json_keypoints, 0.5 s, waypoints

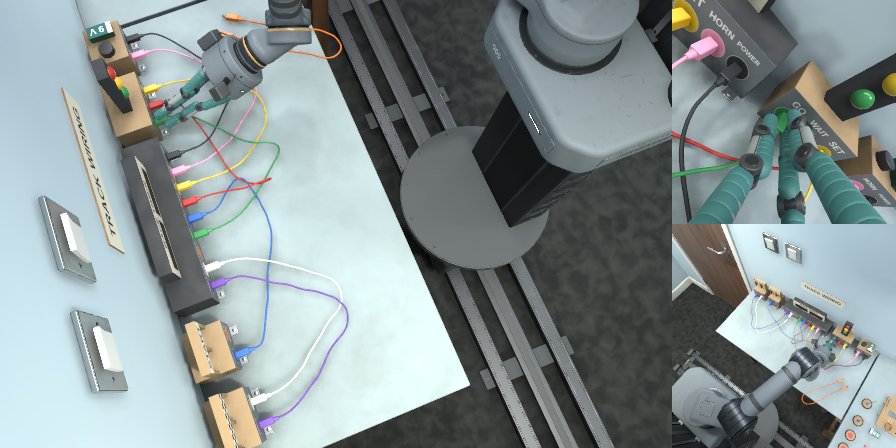R 691 -233 49, 88 0 -48, 48 0 88, 14. Base. Camera 575 348 1078, -10 -25 -96, -93 37 0
{"arm": {"points": [586.0, -233.2, 106.1, 683.2, -233.0, 33.6, 699.5, -232.9, 63.4]}, "base": [0.0, 0.0, 0.000]}

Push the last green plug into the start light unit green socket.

{"arm": {"points": [586.0, -233.2, 105.9, 679.5, -233.0, 26.8, 703.1, -232.8, 70.1]}}
